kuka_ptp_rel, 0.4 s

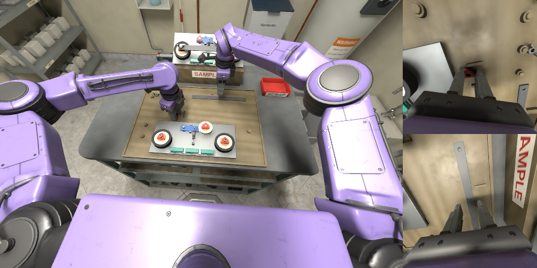R joints 107 5 60 54 92 94 -76, 617 -46 72, 0 0 -100, 100 -1 0, 36. L joints 98 42 76 103 -57 -96 -23, 493 146 23, 0 0 -100, 92 -38 0, 26. Torso joints 727. Base. Head 4 61. Camera 115 5 545, 48 3 -88, 7 -100 0

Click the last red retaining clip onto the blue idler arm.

L: PTP_REL {A1 0.19, A2 -0.35, A3 -0.08, A4 -0.15, A5 0.19, A6 0.03, A7 0.15}
L: GRIP(22.9)
